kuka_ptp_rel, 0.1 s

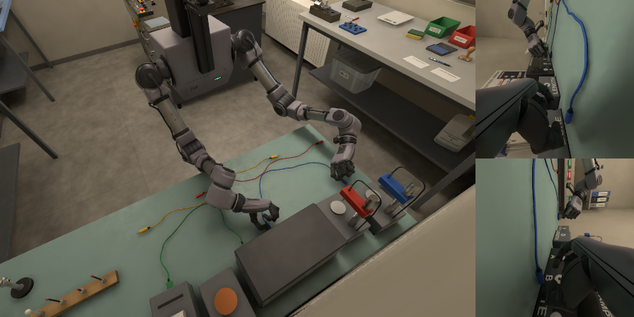R joints 34 -5 87 39 -69 -98, 708 -115 31, 79 7 -61, 4 99 16, 11, tips 16 28 109, 22 65 109, 5 43 74, -11 40 66, -27 38 60. L joints 40 14 75 62 -71 -106, 727 246 31, 77 -11 -62, 2 99 -16, 11, tips 15 -28 109, 22 -64 110, 5 -44 74, -11 -40 66, -27 -38 60. Torso joints 348. Base. Camera 925 -359 815, -54 31 -78, 55 83 -5

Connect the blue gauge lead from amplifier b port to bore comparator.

R: PTP_REL {A1 -1.28, A2 -1.05, A3 0.12, A4 -2.53, A5 2.80, A6 0.94}
R: GRIP(11.0)
L: PTP_REL {A1 -0.83, A2 -0.44, A3 0.19, A4 -1.07, A5 1.56, A6 0.56}
L: GRIP(11.0)
